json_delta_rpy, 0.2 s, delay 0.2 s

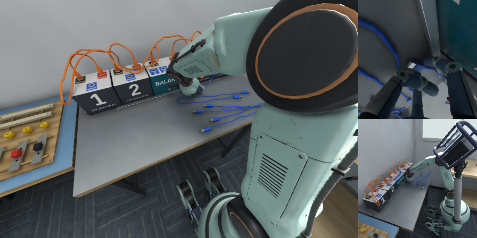R 513 -99 10, 29 -47 -83, 44 -70 56, 36, tips 0 28 102, 21 12 147, -21 12 147. Base. Camera 87 180 448, 54 -24 -81, -41 -91 0

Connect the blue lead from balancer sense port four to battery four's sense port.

{"arm": {"grip": 0.16, "index": {"index_x": -13.8, "index_y": -8.5, "index_z": -2.1}, "middle": {"middle_x": 14.1, "middle_y": -8.1, "middle_z": -1.9}}}
